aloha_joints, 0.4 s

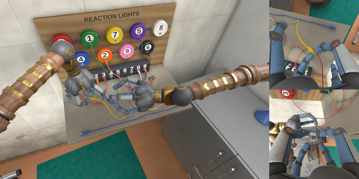R joints 46 80 -109 132 5 -34 -64, 611 87 236, 52 78 -34, -72 19 -67, 55, tips 0 -38 179, 37 0 179, 0 37 178, -37 0 179. L joints 48 76 -84 96 88 -94 14, 691 208 161, -10 -16 -98, -84 55 0, 7, tips 0 14 162, 116 0 177, 0 -13 161, -116 0 177. Torso joints 394. Base. Camera 169 184 821, 60 -24 -77, -33 -94 4
[0.835, 1.334, -1.460, 1.672, 1.535, -1.644, 0.246, 0.04, 0.000, 0.014, 0.162, 0.116, 0.000, 0.177, 0.000, -0.013, 0.161, -0.116, 0.000, 0.177, 0.800, 1.389, -1.905, 2.296, 0.095, -0.598, -1.114, 0.28, 0.000, -0.038, 0.179, 0.037, 0.000, 0.179, 0.000, 0.037, 0.178, -0.037, 0.000, 0.179, 0.394, 0.000, 0.000, 0.000]

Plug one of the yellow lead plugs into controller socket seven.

[0.836, 1.333, -1.459, 1.672, 1.535, -1.642, 0.248, 0.00, 0.000, 0.007, 0.157, 0.116, 0.000, 0.177, 0.000, -0.003, 0.154, -0.116, 0.000, 0.177, 0.758, 1.377, -1.897, 2.255, 0.096, -0.600, -1.112, 0.27, 0.000, -0.035, 0.179, 0.034, 0.000, 0.179, 0.000, 0.035, 0.179, -0.034, 0.000, 0.179, 0.394, 0.000, 0.000, 0.000]
